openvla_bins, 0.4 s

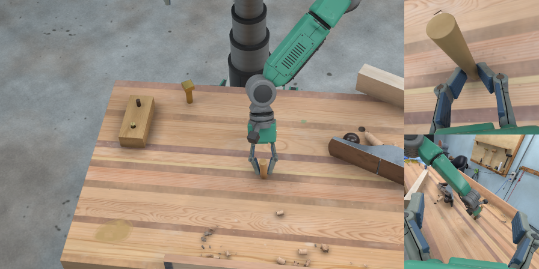R -34 -379 1761, 68 58 -44, -73 54 -41, 116. L 164 93 1788, 6 95 30, -99 2 16, 19. Camera 1481, -7 -63 -77

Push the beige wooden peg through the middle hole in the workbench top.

128 128 128 128 128 128 255 129 128 137 97 127 132 0
